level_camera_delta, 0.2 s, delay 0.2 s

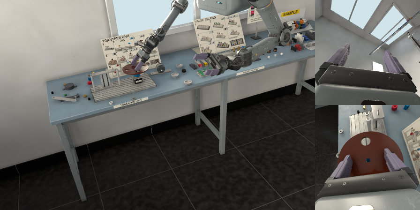R -237 902 1895, -67 70 -25, -35 0 94, 89. L 153 630 1286, -82 -28 -50, 37 40 -84, 94. Base. Camera 1871, -5 55 84, 100 9 0

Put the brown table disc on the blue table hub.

R502512506501501499490 L500500500 B500500500
